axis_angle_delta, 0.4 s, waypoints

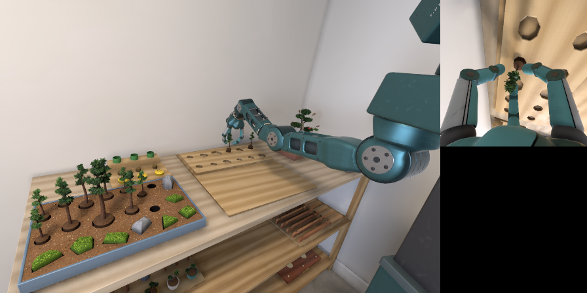R 762 194 87, 20 10 -97, -98 -2 -21, 37, tips 0 -27 152, 23 13 153, -24 14 152. Base. Camera -278 468 477, 91 -19 -37, -17 -98 10

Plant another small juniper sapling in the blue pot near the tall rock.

position: 0.0 0.0 -2.9; rotation: 0.12 -0.98 -0.15 0.1; gripper: 1.6; thumb: 0.0 1.0 -0.1; index: -1.0 -0.6 -0.1; middle: 1.0 -0.5 -0.1
base: 0.0 0.0 0.0
